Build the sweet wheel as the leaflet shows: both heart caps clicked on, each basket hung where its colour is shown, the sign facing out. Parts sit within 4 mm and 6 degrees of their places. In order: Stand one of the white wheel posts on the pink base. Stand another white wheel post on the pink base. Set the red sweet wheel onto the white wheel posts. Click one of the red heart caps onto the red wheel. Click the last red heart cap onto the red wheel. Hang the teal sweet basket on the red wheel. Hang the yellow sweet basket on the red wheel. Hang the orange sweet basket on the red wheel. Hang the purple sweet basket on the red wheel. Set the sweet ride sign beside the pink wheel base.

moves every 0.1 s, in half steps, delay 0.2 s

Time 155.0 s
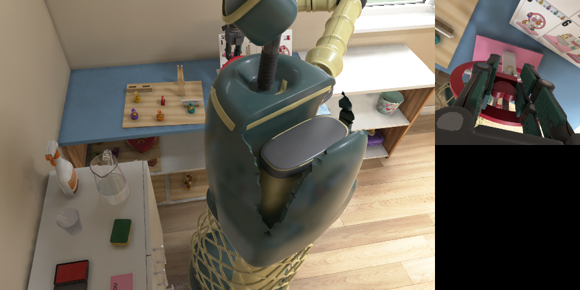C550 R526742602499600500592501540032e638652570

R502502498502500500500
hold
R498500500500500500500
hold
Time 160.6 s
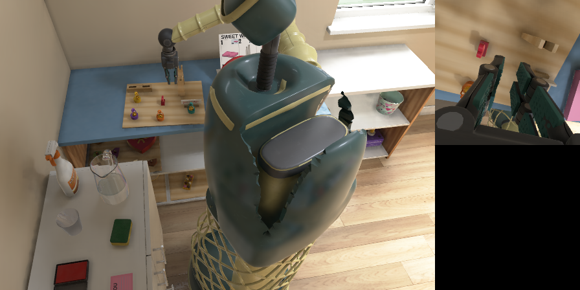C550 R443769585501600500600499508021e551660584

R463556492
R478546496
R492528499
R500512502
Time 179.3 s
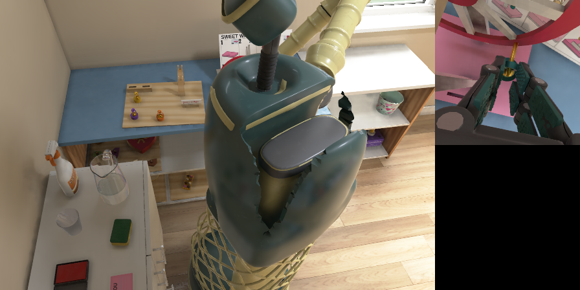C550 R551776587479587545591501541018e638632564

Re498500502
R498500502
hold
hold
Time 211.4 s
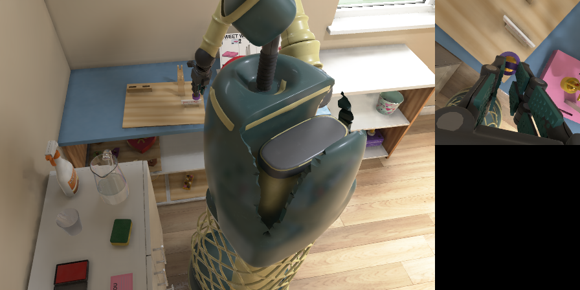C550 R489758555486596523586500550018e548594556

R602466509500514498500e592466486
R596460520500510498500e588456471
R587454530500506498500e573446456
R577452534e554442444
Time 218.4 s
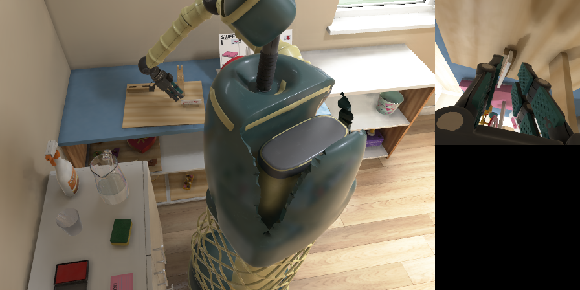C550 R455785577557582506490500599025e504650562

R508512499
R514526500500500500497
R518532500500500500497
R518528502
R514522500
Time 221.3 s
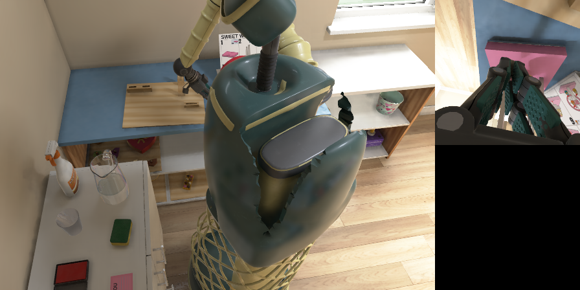C550 R504775562557581511485497599005e529622566

R591526498517476494500e464500484
R576538504517476494500e451522487
R554542506515482496500e452536493
R532538505510488497500e466538500
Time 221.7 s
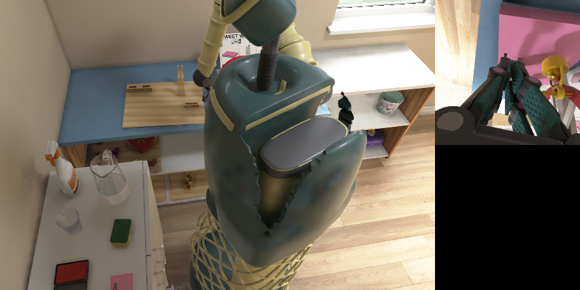C550 R525780560556577529469487594005e522622563

R514524503504492498500
R502512500502496500500
hold
hold
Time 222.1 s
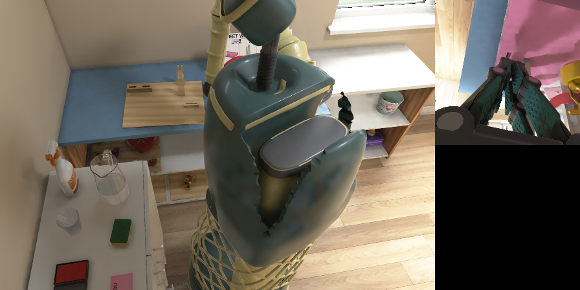C550 R532787562555574538461482590005e518627563

hold
hold
R500510502498502500500
R498518502496502500500
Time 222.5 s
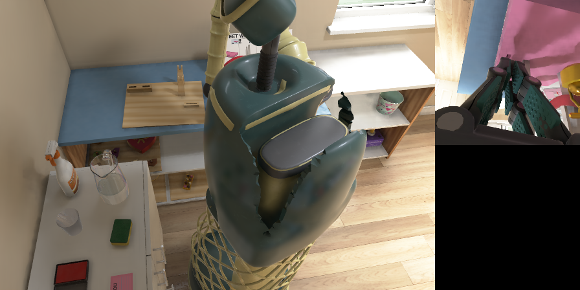C550 R531787561555574539461482590005e517628563

R498518502
R500512502
hold
hold
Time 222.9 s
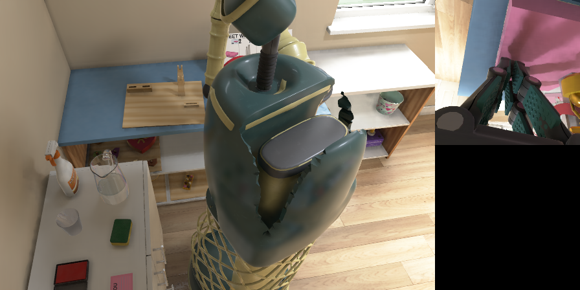C550 R531790562556574537462483591005e517630564

R502504498
R502502496
R505502494
R503504492
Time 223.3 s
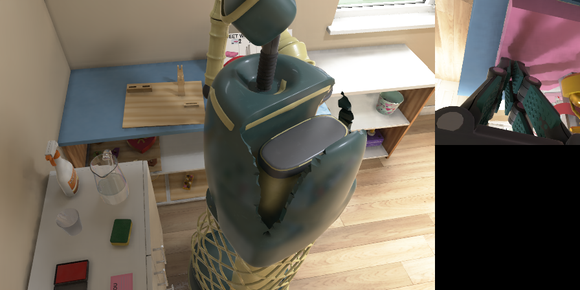C550 R531790562555574538461483591005e516630564

R500504496492500497500
R496504500488500495500
R494502501484502496500
R494500503482500498500e536498518
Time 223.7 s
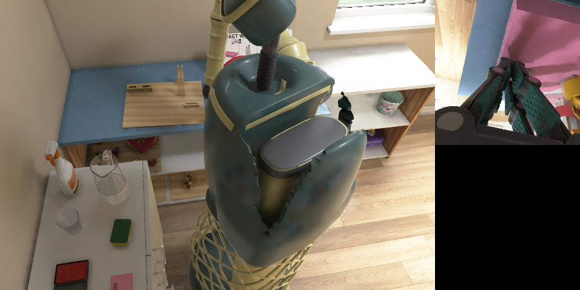C550 R531791561557575534461487591005e517631565

R495500506480498502500
R499502506481498508500
R502506504487500511500
R502508502493500511500
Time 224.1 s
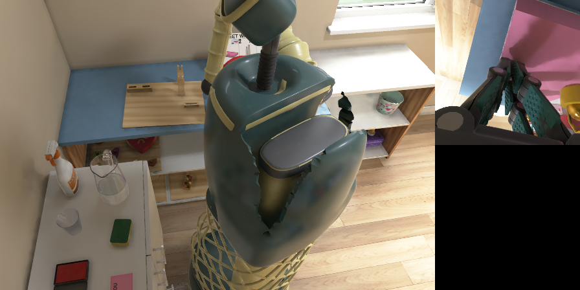C550 R531791563556580523461500592005e527630569

R502508500
R500508500
R500504500
hold
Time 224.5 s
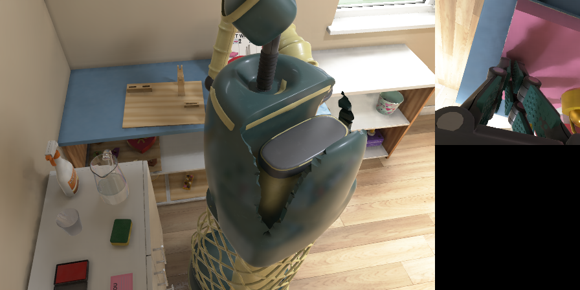C550 R531793563552583521461501592005e531630571

hold
R502500500500500500510
hold
hold
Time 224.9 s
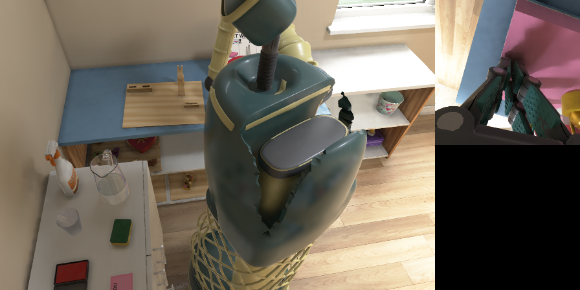C550 R531793563552583521461501592008e531630571

hold
R492490497
R483472492
R473458487e502466486
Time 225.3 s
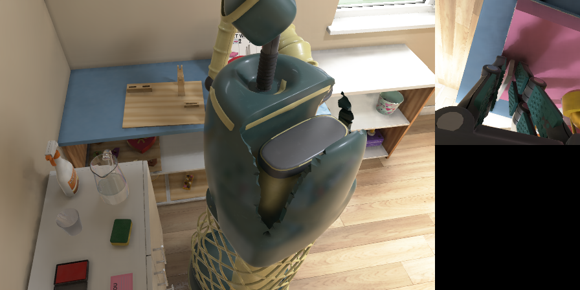C550 R531792563552583521461501592016e531629570

R470452481e504462484
R476454465e498462482
R486460444e486466478
R495468431500502500504e482474480
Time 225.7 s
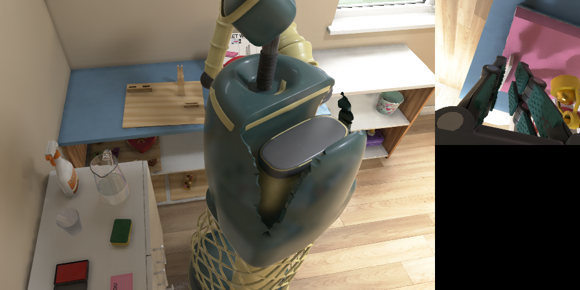C550 R525783558552583521461501592016e530621567

R501478434e482484484
R506486448500500500516e483490486
R506492462e489494491
R514492463498500500503e493496493
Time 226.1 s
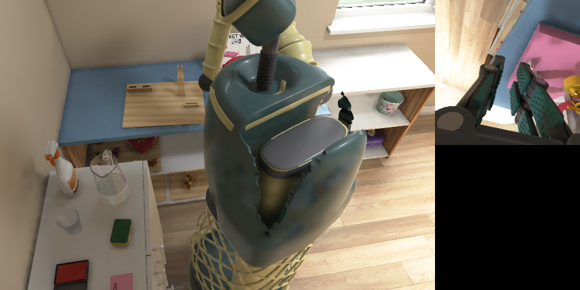C550 R525777544551583521461501592031e526617562

R525490452e493494493
R526490448e491496493
R519492456e491498493
R511494471e492498495
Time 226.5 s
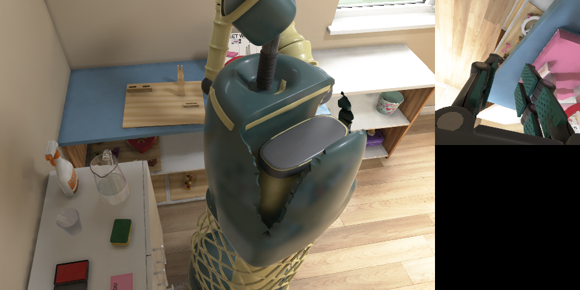C550 R530775535551583521461501592034e524615561

R506496485e496500498
R503498494
hold
hold
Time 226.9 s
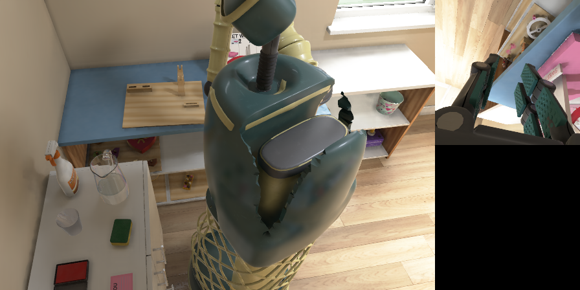C550 R531774531551583521461501592034e523615560

hold
hold
hold
hold
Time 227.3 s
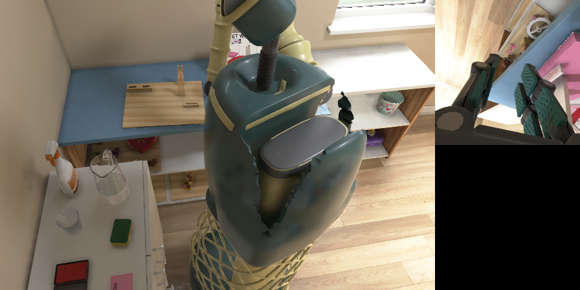C550 R531774531552583521461501592034e523615560

hold
hold
hold
hold
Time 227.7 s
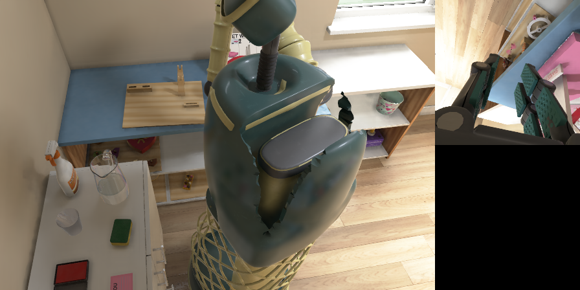C550 R531774531552583521461501592034e523615560

done
